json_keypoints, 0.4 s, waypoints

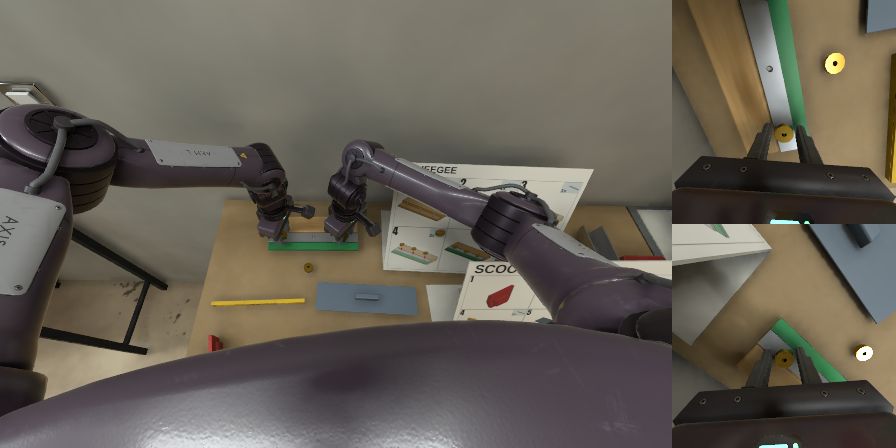R 482 -86 881, 0 0 -100, -65 76 0, 34. L 508 84 882, 0 0 -100, -90 43 0, 34. Base. Head -8 60. Camera 123 -10 1584, 49 -7 -87, -14 -99 0
{"right": {"points": [482.5, -85.9, 1000.8, 499.9, -106.4, 880.7, 464.4, -65.0, 880.9]}, "left": {"points": [508.7, 83.1, 1002.0, 484.0, 95.3, 882.1, 532.8, 71.9, 881.8]}, "base": [0.0, 0.0, 0.000], "head": [-0.142, 1.048]}

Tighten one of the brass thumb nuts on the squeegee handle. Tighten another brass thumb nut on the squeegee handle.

{"right": {"points": [482.3, -85.4, 1000.7, 509.9, -85.9, 880.8, 455.5, -85.0, 880.6]}, "left": {"points": [509.3, 84.1, 1000.7, 483.6, 73.5, 880.9, 533.3, 94.8, 880.5]}, "base": [0.0, 0.1, 0.000], "head": [-0.144, 1.047]}
